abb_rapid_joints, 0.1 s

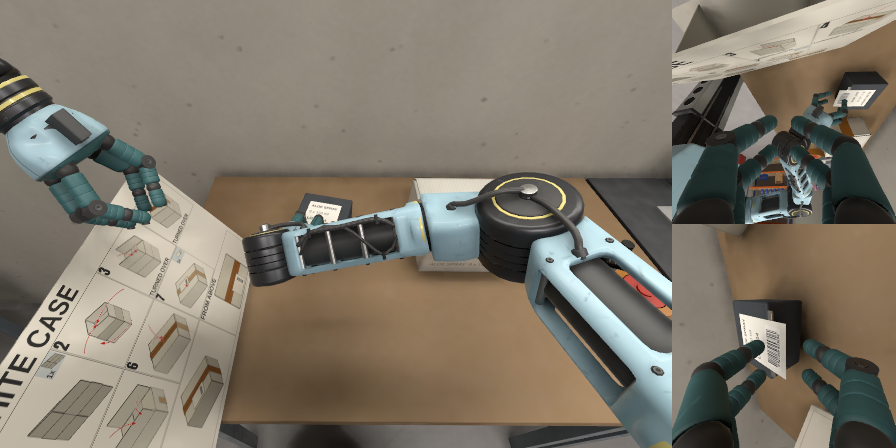R joints 84 -2 -107 87 41 -87 -68, 521 56 92, 69 -16 -71, -69 16 -70, 39, tips 18 -27 131, 19 28 131, -19 28 131, -19 -28 131. L joints 76 70 -52 106 -59 103 29, 400 252 309, -13 -48 -87, 97 -26 0, 13, tips 18 15 131, 19 -15 131, -19 -15 131, -19 15 131. Torso joints 751. Base. Head 0 49. Camera 132 3 588, 66 0 -75, 0 -100 0
T_ROB_R: MoveAbsJ [83.8,-1.8,-107.2,86.8,41.0,-86.9,-68.2], vmax, fine, tool0;
T_ROB_R: g_MoveTo 38.8;
T_ROB_R: Set_thumb [18.5,-27.5,130.8];
T_ROB_R: Set_index [18.6,27.5,130.6];
T_ROB_R: Set_middle [-18.6,27.9,130.7];
T_ROB_R: Set_ring [-18.6,-28.1,130.8];
T_ROB_L: MoveAbsJ [76.3,70.4,-51.7,105.6,-58.7,103.1,28.9], vmax, fine, tool0;
T_ROB_L: g_MoveTo 13.2;
T_ROB_L: Set_thumb [18.4,14.7,130.8];
T_ROB_L: Set_index [18.6,-14.7,131.2];
T_ROB_L: Set_middle [-18.6,-14.6,131.1];
T_ROB_L: Set_ring [-18.6,14.9,131.2];
Set_torso [751.1];
Set_base [0.0,0.0,0.0];
Set_head [0.0,48.7];

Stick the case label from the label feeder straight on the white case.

T_ROB_R: MoveAbsJ [83.1,-1.4,-107.7,82.2,40.5,-83.0,-71.0], vmax, fine, tool0;
T_ROB_R: g_MoveTo 39.5;
T_ROB_R: Set_thumb [18.5,-27.7,130.8];
T_ROB_R: Set_index [18.6,27.7,130.7];
T_ROB_R: Set_middle [-18.6,27.2,130.8];
T_ROB_R: Set_ring [-18.6,-27.4,130.9];
T_ROB_L: MoveAbsJ [76.3,70.5,-51.7,105.6,-58.7,103.1,28.9], vmax, fine, tool0;
T_ROB_L: g_MoveTo 12.9;
T_ROB_L: Set_thumb [18.4,14.0,130.8];
T_ROB_L: Set_index [18.6,-15.0,131.3];
T_ROB_L: Set_middle [-18.6,-14.8,131.2];
T_ROB_L: Set_ring [-18.6,14.6,130.8];
Set_base [0.0,-0.1,0.0];
Set_head [-0.1,48.7];
